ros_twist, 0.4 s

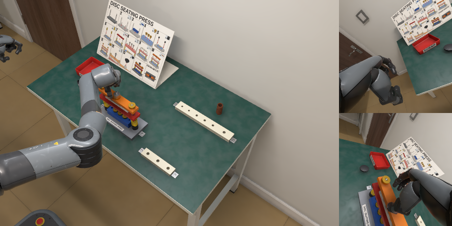R 676 3 187, 0 0 -100, 74 67 0, 45, tips 17 16 123, 26 78 125, 6 78 124, -13 41 67. L 491 469 205, 1 -1 -100, -97 -25 0, 19, tips 17 -22 108, 26 -70 109, 6 -44 75, -13 -40 67. Base. Camera 169 -817 1222, 45 42 -79, 69 -72 0

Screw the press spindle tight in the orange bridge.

right_twist: {linear: {x: 0.010, y: -0.070, z: -0.002}, angular: {x: 0.00, y: 0.00, z: 0.00}}
right_gripper: {position: 0.045}
right_thumb: {thumb_x: 0.000, thumb_y: 0.000, thumb_z: 0.000}
right_index: {index_x: 0.000, index_y: 0.000, index_z: 0.000}
right_middle: {middle_x: 0.000, middle_y: 0.000, middle_z: 0.000}
right_ring: {ring_x: 0.000, ring_y: 0.000, ring_z: 0.000}
left_twist: {linear: {x: 0.000, y: 0.000, z: 0.000}, angular: {x: 0.00, y: 0.00, z: 0.00}}
left_gripper: {position: 0.019}
left_thumb: {thumb_x: 0.000, thumb_y: 0.000, thumb_z: 0.000}
left_index: {index_x: 0.000, index_y: 0.000, index_z: 0.000}
left_middle: {middle_x: 0.000, middle_y: 0.000, middle_z: 0.000}
left_ring: {ring_x: 0.000, ring_y: 0.000, ring_z: 0.000}
cmd_vel: {linear: {x: 0.000, y: 0.000}, angular: {z: 0.000}}
